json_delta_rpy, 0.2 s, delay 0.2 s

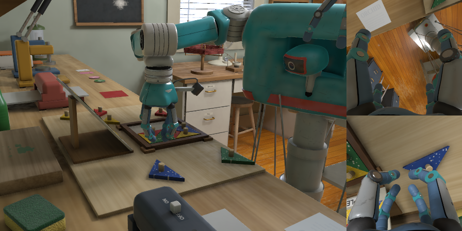R 529 -214 82, -2 0 -100, 100 -3 -2, 25, tips 0 -19 123, 19 0 123, 0 19 123, -19 0 123. L 413 127 316, 0 0 -100, 0 -100 0, 126, tips 0 73 123, 73 0 123, 0 -73 123, -73 0 123. Base. Camera 1102 227 368, -78 -54 -31, -58 81 3

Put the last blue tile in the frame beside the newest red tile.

{"right": {"position": {"x": 9.1, "y": 8.8, "z": -7.9}, "grip": 0.19}}
